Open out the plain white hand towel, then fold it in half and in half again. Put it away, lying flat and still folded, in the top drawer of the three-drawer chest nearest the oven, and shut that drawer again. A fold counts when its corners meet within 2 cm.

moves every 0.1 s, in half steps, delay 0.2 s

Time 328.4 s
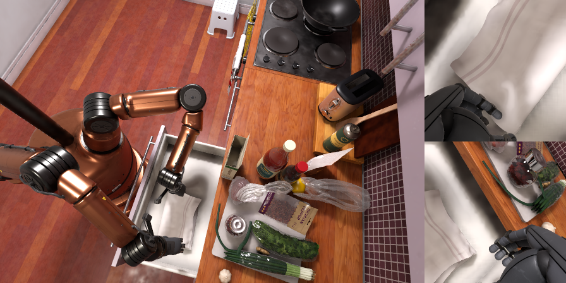C568 R474728243474597501596526494044t513511605i518568605m504568605r489568602e409647287 L469768296447583515419445522014t512479605i513442605m505463562r491466555e493680361

L487500501
L487498503
L489500504
L491500502
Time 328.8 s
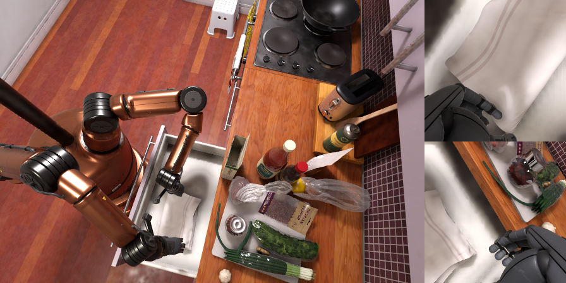C568 R474728243474597501596526494044t513511605i518568605m504568605r489568602e409648287 L468769296447584515419445522014t512479605i513442605m505463562r491466555e493682361

hold
L498500501
hold
hold
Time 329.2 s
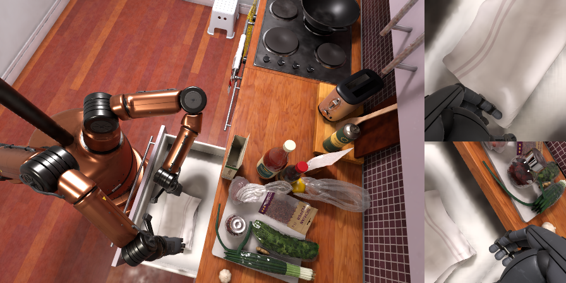C568 R474728243474597501596526494044t513511605i518568605m504568605r489568602e409648287 L466769296447584515419445522014t512479605i513442605m505463562r491466555e494682361

L505490497e499502504
L509484496e499492504
L518494494e500492500
L522506493e500504498
